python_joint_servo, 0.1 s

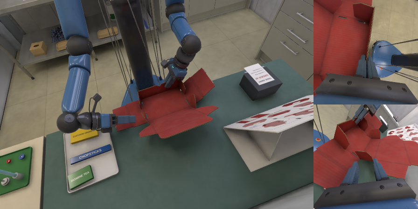R joints 17 24 60 58 -102 23, 553 -169 904, 0 87 -49, 60 39 70, 43. L joints -11 -1 104 29 -99 106, 413 46 872, -4 -47 -88, -100 0 5, 7. Torso joints 734. Base. Camera 931 -118 1514, -55 10 -83, 32 94 -10
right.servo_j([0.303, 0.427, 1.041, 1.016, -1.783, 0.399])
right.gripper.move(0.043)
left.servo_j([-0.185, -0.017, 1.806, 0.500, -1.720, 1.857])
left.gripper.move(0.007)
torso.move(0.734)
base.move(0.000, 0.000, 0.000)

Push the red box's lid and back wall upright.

right.servo_j([0.298, 0.450, 1.011, 1.022, -1.781, 0.637])
right.gripper.move(0.052)
left.servo_j([-0.185, -0.015, 1.804, 0.500, -1.723, 1.857])
left.gripper.move(0.000)
